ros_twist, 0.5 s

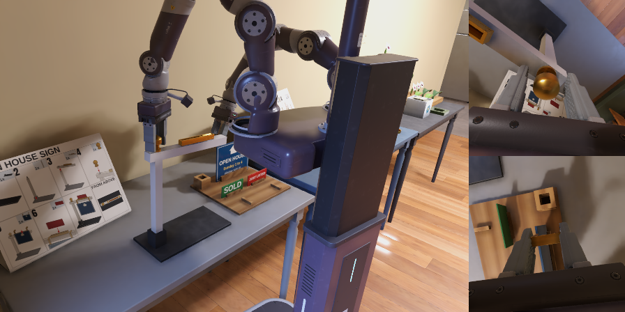R 512 -19 201, -10 41 -91, 99 15 -3, 36. L 246 381 348, 0 2 -100, -58 81 2, 50. Base. Camera -633 802 746, 71 -57 -40, -60 -80 6

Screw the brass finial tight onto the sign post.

right_twist: {linear: {x: 0.000, y: 0.000, z: 0.000}, angular: {x: 0.00, y: 0.00, z: 0.00}}
right_gripper: {position: 0.025}
left_twist: {linear: {x: -0.002, y: 0.000, z: 0.000}, angular: {x: 0.01, y: -0.03, z: 2.08}}
left_gripper: {position: 0.050}
cmd_vel: {linear: {x: 0.000, y: 0.000}, angular: {z: 0.000}}
